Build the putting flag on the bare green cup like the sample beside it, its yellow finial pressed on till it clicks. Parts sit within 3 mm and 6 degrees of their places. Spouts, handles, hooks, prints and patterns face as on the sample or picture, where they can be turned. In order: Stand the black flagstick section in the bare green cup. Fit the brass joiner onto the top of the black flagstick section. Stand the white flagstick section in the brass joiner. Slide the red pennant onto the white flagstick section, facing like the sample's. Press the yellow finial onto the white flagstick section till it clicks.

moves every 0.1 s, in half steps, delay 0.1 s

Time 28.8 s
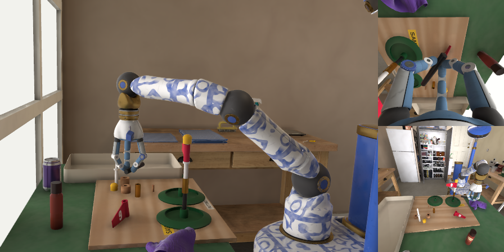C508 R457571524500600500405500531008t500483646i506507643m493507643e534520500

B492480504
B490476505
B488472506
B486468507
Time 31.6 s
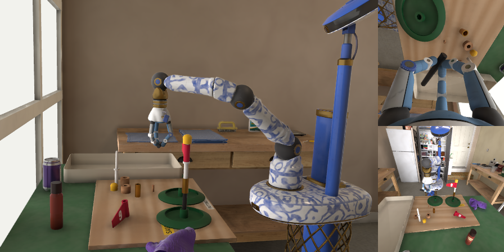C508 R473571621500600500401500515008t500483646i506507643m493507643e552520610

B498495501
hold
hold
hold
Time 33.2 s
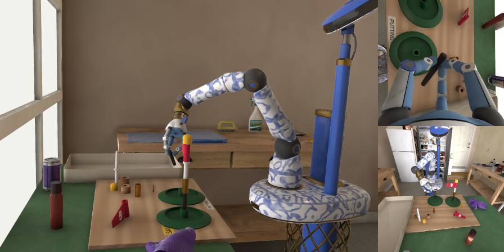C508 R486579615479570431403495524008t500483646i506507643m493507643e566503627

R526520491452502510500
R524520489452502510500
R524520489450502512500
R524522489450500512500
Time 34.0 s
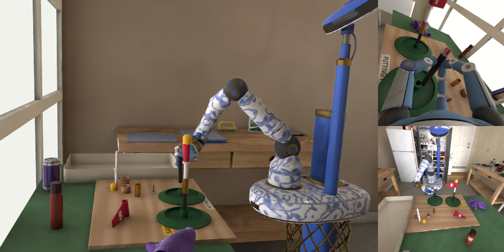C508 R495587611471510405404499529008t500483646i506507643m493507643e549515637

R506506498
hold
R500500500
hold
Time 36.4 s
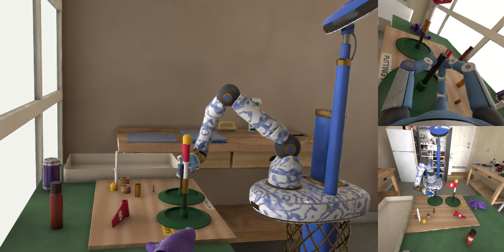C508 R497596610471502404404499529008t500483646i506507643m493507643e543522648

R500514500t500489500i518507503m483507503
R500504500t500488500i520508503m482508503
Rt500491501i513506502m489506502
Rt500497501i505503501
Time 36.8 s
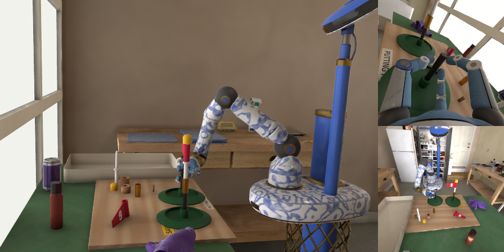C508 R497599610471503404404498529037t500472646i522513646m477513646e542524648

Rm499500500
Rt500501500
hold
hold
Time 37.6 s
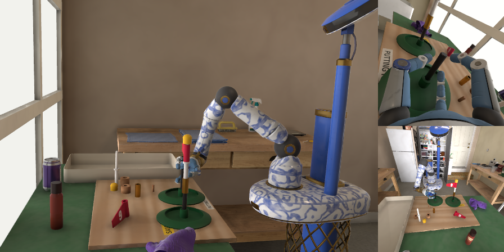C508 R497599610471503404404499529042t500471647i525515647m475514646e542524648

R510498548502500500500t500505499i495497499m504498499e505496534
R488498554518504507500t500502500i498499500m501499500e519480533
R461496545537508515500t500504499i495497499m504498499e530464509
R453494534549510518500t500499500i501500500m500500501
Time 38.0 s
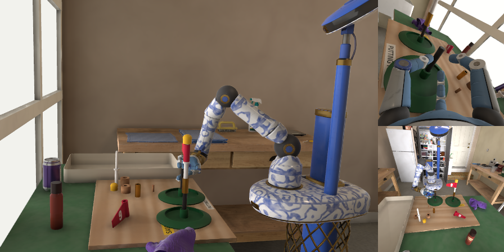C508 R496599620469510406405492531036t500474646i522513646m477513646e546520653

R453494522553510518500
R452496514555510518500
R452496504555508518500
R452496492555508518500
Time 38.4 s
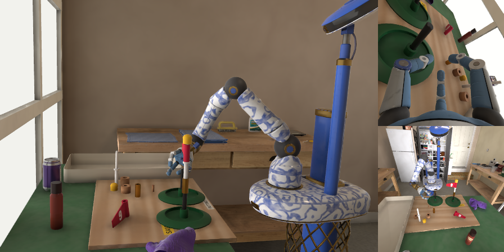C508 R486599624460536416409470530037t500474646i523513646m477513647e552512647

R453496480557506518500
R459496469557506518500
R463496461557506516500
R467496457557504516500
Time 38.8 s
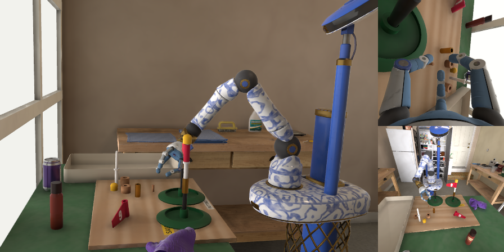C508 R475599620449562441417446515037t500474646i523513646m477513647e564503635

R466498455559502514500
R468500453558502512500
R466502451554504512500
R466508455538502511500
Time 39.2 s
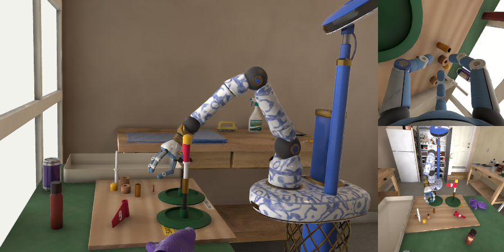C508 R468599611441575471423437491037t500474646i523513646m477513647e569502623

R469512465522502507500
R481512481
hold
R502500498500500500500
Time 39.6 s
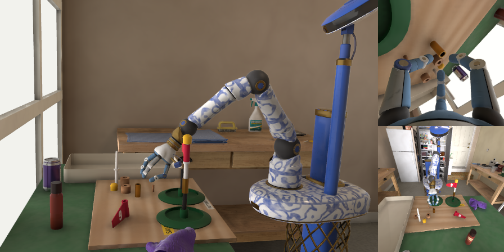C508 R462601605437576483426435483037t500473646i523513646m477513647e567506616

R502500500
R500500500
R498502500
R492516498
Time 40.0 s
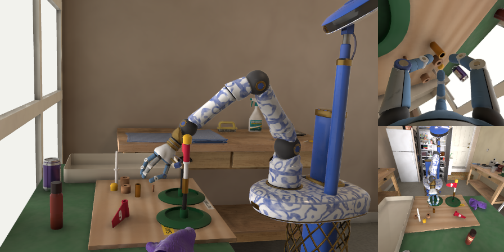C508 R463601605438576483426435483037t500473646i523513646m477513647e568505616

R484532497e476520495
R478540497502500500500e468526493
R476540493t500502500i498499500m503498500e464526497
R478532495t500508500i493496500m508496500e470522499
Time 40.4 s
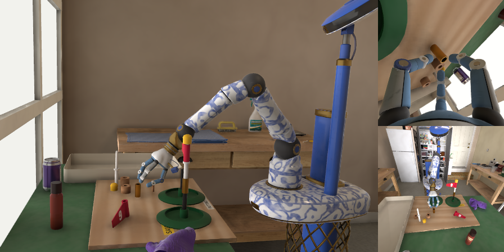C508 R459608605438576484426436483037t500474646i523513646m477513647e561511615

R482522497t500512500i490494500m511494500e478518501
R492512498t500512500i490494500m511494500e490510500
Rt500501499i497499499m503498498
Rt500503497i492495495m509495494
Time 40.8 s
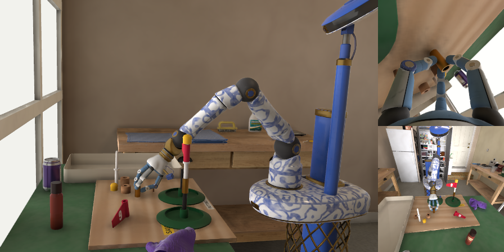C508 R456612604437576484426435483020t500484647i517510648m484509648e558513615

Rt500507495i486492491m514492490
Rt500510495i484491491m516492491
Ri485493492
R500494500t500510495i485494492
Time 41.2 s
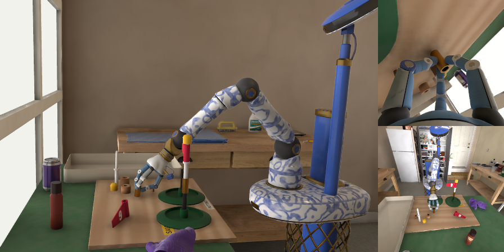C508 R456612604438576484426435483018t500484645i516508646m485507646e558513615

R500488500i484493492m516493492
R500488498i483494491m517493491
hold
Rm518493490
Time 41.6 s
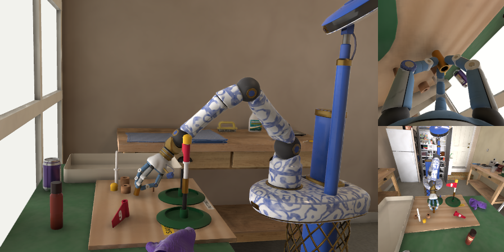C508 R456610604438576484426436483017t500485644i516508645m485507646e559513614

Rt500510495i481492489m520492489
R500496502t500511495i480492489m521491488
R508478502500498500500
R520456501502496498500i479492489m521492488
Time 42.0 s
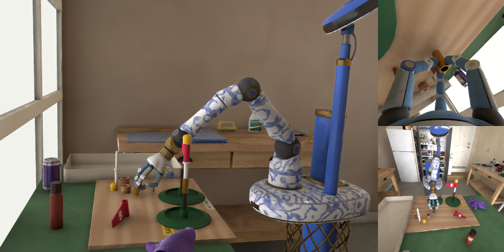C508 R456610604438576484426436482016t500485644i516507645m485507646e560512614

R542440505504492492500
R562434506506488488500
R580436509505484484500i479493488
R588440511505482484500
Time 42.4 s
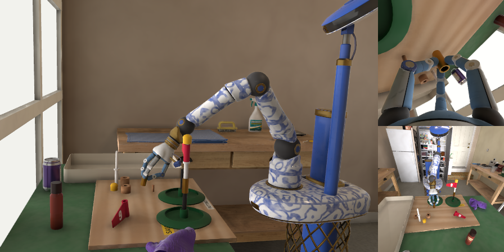C508 R467597605444580482424441475016t500486644i516508645m486507646e573503614

R592444511505482484500
R592448509505482484500
R590454509505484484500
R582460509504486486500
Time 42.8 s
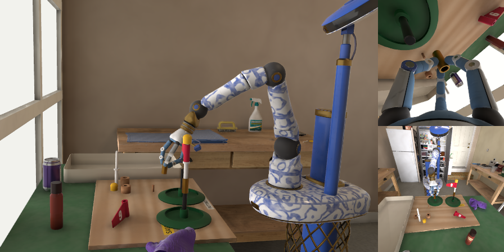C508 R484587607454586478422449464016t500486644i516508645m486507646e586496620

R564476506502490490500
R542494505
R520502501t500510495i478493488m522493488
R506500500
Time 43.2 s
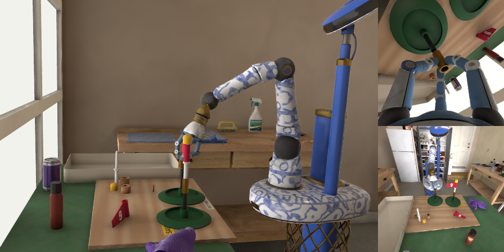C508 R498581608461589477422454458016t500486644i516508645m486507646e596491631

R500498498500498498500
hold
hold
R500504500504500498500
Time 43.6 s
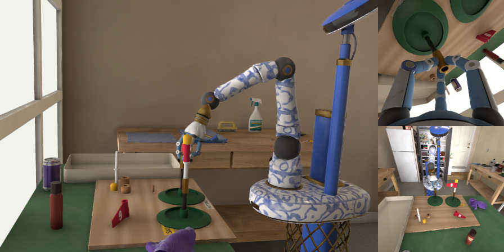C508 R499582608462589476422455457016t500486644i516508645m486508646e596491631

R500506498506500496500
R498508498
R498508500e495502484
R500510502t500509496i477494488m523492487
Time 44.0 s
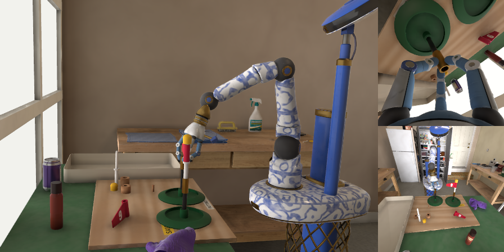C508 R499583608464591479421458456016t500486644i516508645m486508646e595492629

R502512500
Rt500508496i478494488m522493487
hold
hold
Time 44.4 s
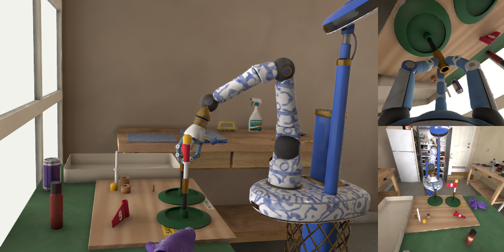C508 R499584608463591479421458456016t500487644i515510645m485509646e595492627

R500502498t500504498i489496495m512496495
R500500500t500499500i500499500m500499500
R500500500i501500500m499500500
R500500500t500498500i501501500m499500500
R500496498502500498500t500498500i501501500m499501500
R498492498506500494500t500498500i501501500
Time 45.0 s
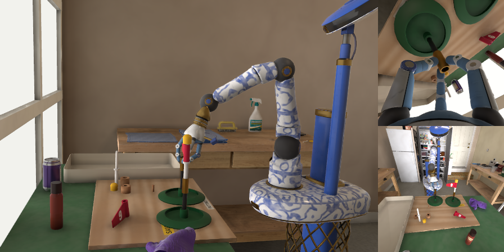C508 R499584608464591479421458456020t500485644i517510646m483509646e595492627

R496486498511500482500t500498500m499501499
R494480498515500471500
R494480496519500467500t500497501m498501500
R494480496519500465500t500498502i499499501m501500501
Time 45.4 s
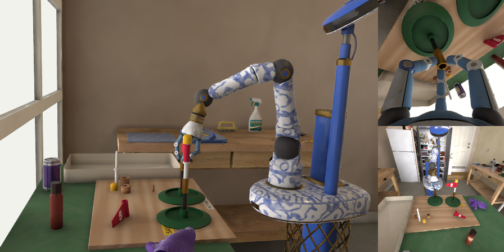C508 R499581608478597487416475453023t500482644i518511646m482510646e588496617

R494480498517500467500t500500502i497498501m503499501
R494482498515500473500t500502502
R498488500510500486500t500504501i496497500m504498500
Rt500505500i495497500m504497500
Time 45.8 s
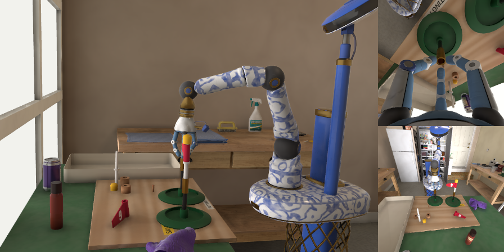C508 R498578608498600499413498451021t500482647i516510647m484509647e580501610

Rt500506500i495497500m504497500
Rt500506500i495497500m504497500
Rt500505500i495497500m505498500
Rt500506500i495497500m505498500
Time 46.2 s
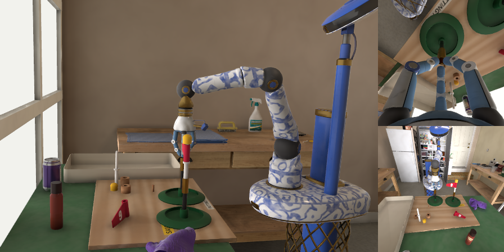C508 R498577608500600500413500451010t500488647i511506647m488507647e579502610

R500500500t500506500i495497500m505498500
R500506500i495497500m505497500
R498514498t500502499i498498499m502499499
R498516498t500506497i493496496m506496497
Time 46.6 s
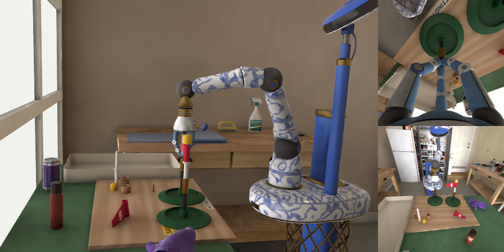C508 R498578608500600500413500451000t500493648i507505648m492505648e579502609

R498520498t500508496i491494494m508495495
R498524500t500513493i485491490m514491491
R498524498t500515492i481488487m518489488
R500524498
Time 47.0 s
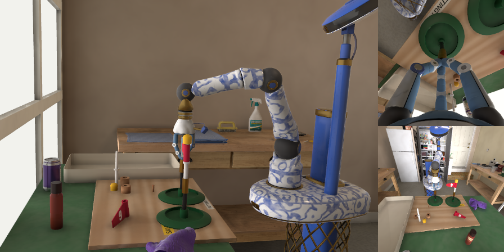C508 R498580608500600500413500451000t500495647i506504647m494505647e578503609

R500526500
R498526500
R498526500
R498532498e494510488
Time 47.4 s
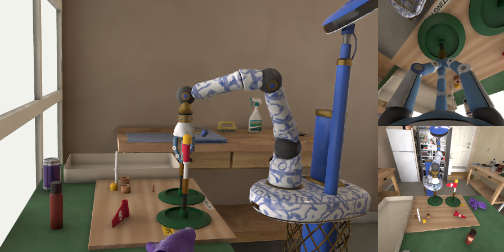C508 R499583608500600500413500451000t500496646i506505647m494505647e578503608

R496538498e494512486
R496538496
R496536496500500498500
R496524496
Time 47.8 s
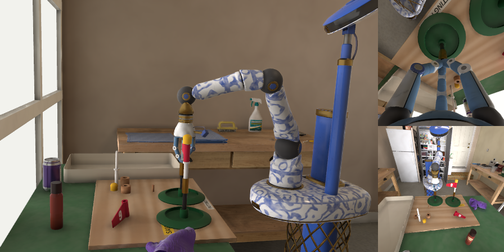C508 R499583608499600500413499451000t500497645i505506647m495506646e578504608

R496510496
R496498498
R498490500
R498488500i482488487
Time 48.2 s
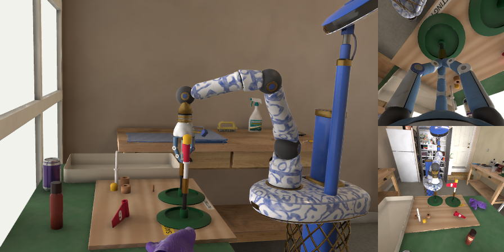C508 R498583607500600500413500451000t500495647i506504647m494505647e578504608

Rt500514492
hold
hold
hold
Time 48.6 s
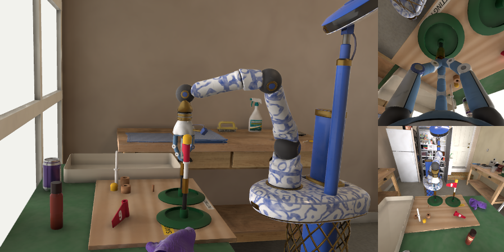C508 R498581607500600500413500451000t500495647i506504647m494505647e578503608

hold
R502508500t500508496i489492493m510493494
R502514502t500504498i495496497m504497498
R500518500t500503498
R500520500i495497497
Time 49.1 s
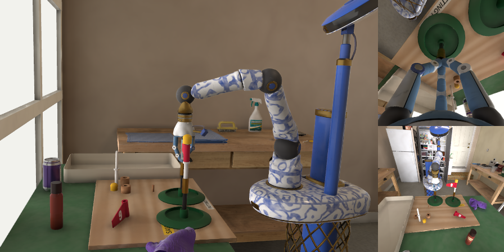C508 R498583607500600500413500451000t500495647i506505647m494505647e578503608

R500526500
R500534500500498498500
R500540500t500504498m504497498
R500546500
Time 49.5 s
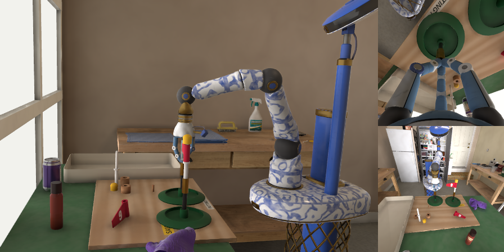C508 R498583607498600499413498450000t500494647i506504646m494505646e578503608

Rt500507497i489494495m509493496
Rt500511494i484491490m515489492
R500526498t500512494i483490490m516489491
R500508498t500513493i483490489
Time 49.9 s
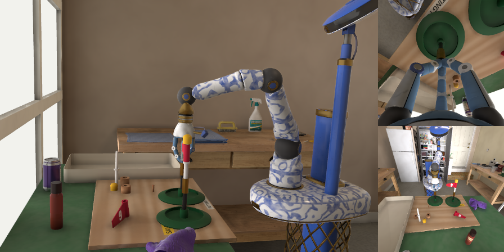C508 R498584608498600499413497450000t500496645i506504646m494506645e578503609

R500496498m515489491
R502488500
R502486500i482489488m516489489
Rm516489489
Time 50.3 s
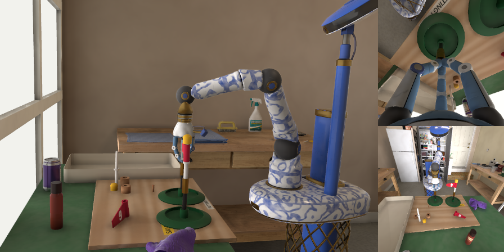C508 R498582607500600499413500450000t500495646i506504646m495505646e578503609

hold
hold
R492488502t500511494i485491490m513491491
R486476504t500499498i497498496m501497497e492504496
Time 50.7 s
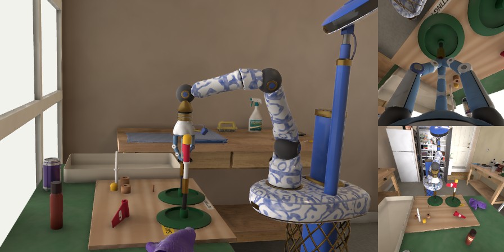C508 R498581607500600499413500450000t500495646i506504647m495505646e577503609

R490482504t500485500i511506499m488505500e496504496
Rt500479501i516510500m483509501
Rt500484500
Rt500491500
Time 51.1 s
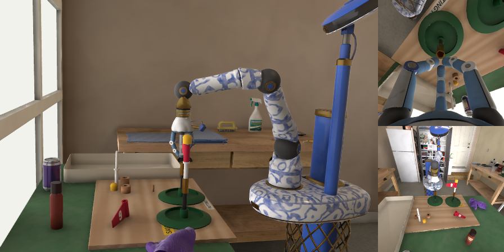C508 R496578608500600499413500450023t500479647i516509646m484509646e577504609

Ri504502500m496502500
hold
B505498500
B513496500
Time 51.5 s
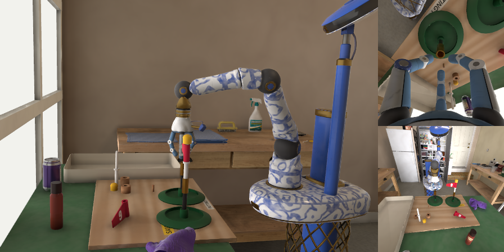C508 R496578608500600499413500450035t500474646i522513646m478513647e577504609

B521493500
B529490499
B535487499
B538486500
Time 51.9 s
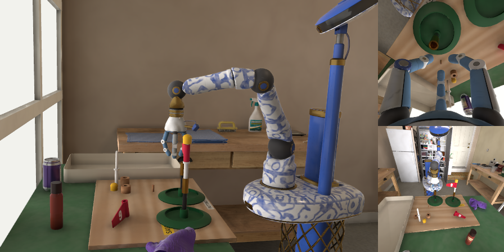C508 R486578608500600499413500450036t500474646i522513646m478513646e564504608

B539486500
B538486499
B534488499
B529490500
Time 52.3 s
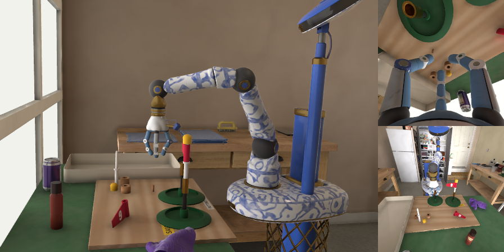C508 R468578607500600500413500450036t500474646i522513646m478513646e546504608

B522492500
B514495500
B506498500
hold
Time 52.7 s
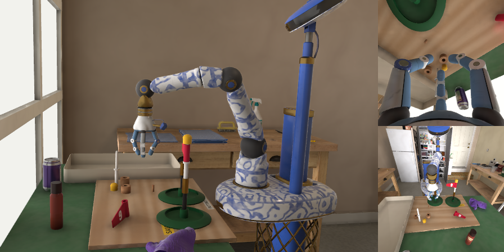C508 R459578607500600499413500450036t500474646i522513646m478513646e539504607

hold
hold
hold
hold
R483496515500494500500
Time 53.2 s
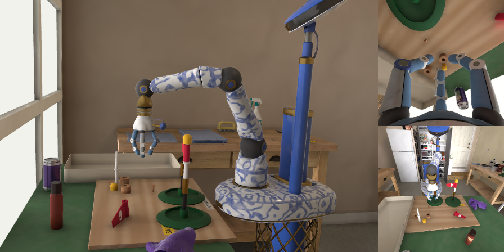C508 R459578607500600499413500450036t500474646i522513646m478513646e539504607

R463492529500486500500
R444492544500474500500
R430490553500460500500
R422490559500452500500
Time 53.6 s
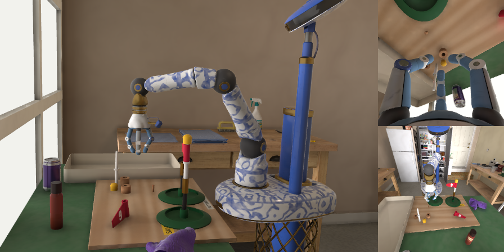C508 R450576614500600500421500438036t500474646i522513646m478513646e528508611

R420492563498450502500
R424498561498452502500
R432504553500458502500
R451516536500474502500
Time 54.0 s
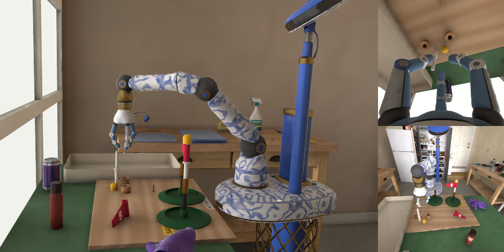C508 R433575627500600499448500414036t500474646i522513646m478513646e512519620

R473522521500488502500
R488516508
hold
hold
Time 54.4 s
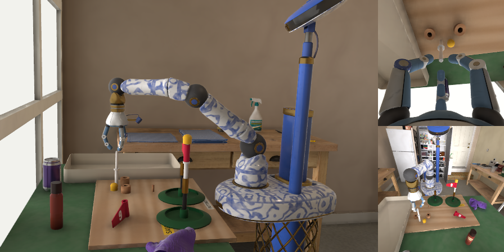C508 R428579631500600499456499410036t500474646i522513646m478513646e509522623

hold
hold
R500518502
R500538502e499506486
